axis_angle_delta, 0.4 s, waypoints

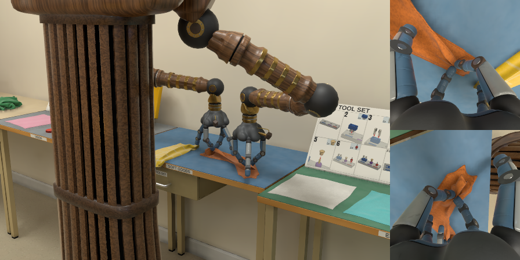R 488 -201 178, 0 0 -100, -50 87 0, 1, tips 0 -12 175, 116 0 177, -1 8 173, -116 0 177. L 594 41 178, 1 0 -100, -99 16 -1, 0, tips 0 11 175, 116 0 177, 0 -8 173, -116 0 177. Base. Camera -1061 -1095 795, 77 58 -26, 60 -80 0

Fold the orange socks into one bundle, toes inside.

right position: -1.1 0.5 -2.3; gripper: 0.0; thumb: 0.0 0.3 -0.2; index: 0.0 0.0 0.0; middle: 0.0 -0.5 -0.3; ring: 0.0 0.0 0.0
left position: -1.1 0.5 -2.3; rotation: 0.28 0.89 -0.37 0.1; thumb: 0.0 -0.5 -0.3; index: 0.0 0.0 0.0; middle: 0.0 0.7 -0.4; ring: 0.0 0.0 0.0
base: 0.0 0.0 0.0
